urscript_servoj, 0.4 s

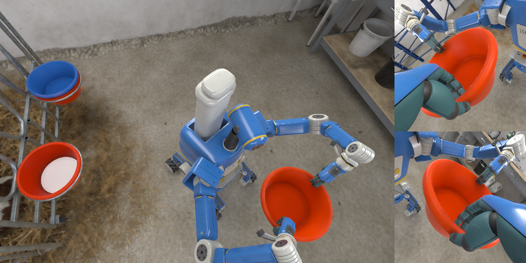R joints 84 63 -27 93 124 -102 -22, 454 -150 726, 0 0 -100, 1 100 0, 14, tips 16 36 123, 22 65 125, 5 66 124. L joints 91 70 -39 93 131 -96 -27, 454 156 726, 0 0 -100, 0 100 0, 14, tips 15 -36 124, 20 -65 125, 4 -66 125. Torso joints 22. Base. Camera 207 -447 1640, -30 34 -89, 68 73 5
servoj([1.4714, 1.0972, -0.4686, 1.6301, 2.1668, -1.7784, -0.3846]) # right
rq_move(218) # right
set_thumb([0.016, 0.036, 0.123]) # right
set_index([0.022, 0.065, 0.125]) # right
set_middle([0.005, 0.066, 0.124]) # right
servoj([1.5835, 1.2167, -0.6880, 1.6307, 2.2865, -1.6744, -0.4773]) # left
rq_move(218) # left
set_thumb([0.015, -0.036, 0.124]) # left
set_index([0.020, -0.065, 0.125]) # left
set_middle([0.004, -0.066, 0.125]) # left
set_torso([0.022])
set_base([0.000, 0.000, 0.0000])

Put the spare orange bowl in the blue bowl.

servoj([1.4741, 1.0977, -0.4685, 1.6301, 2.1669, -1.7810, -0.3837]) # right
rq_move(255) # right
set_thumb([0.019, 0.061, 0.112]) # right
set_index([0.021, 0.047, 0.119]) # right
set_middle([0.005, 0.058, 0.121]) # right
servoj([1.5868, 1.2165, -0.6886, 1.6303, 2.2859, -1.6780, -0.4756]) # left
rq_move(255) # left
set_thumb([0.017, -0.062, 0.112]) # left
set_index([0.020, -0.049, 0.119]) # left
set_middle([0.004, -0.056, 0.121]) # left
set_base([-0.032, -0.049, -0.1241])
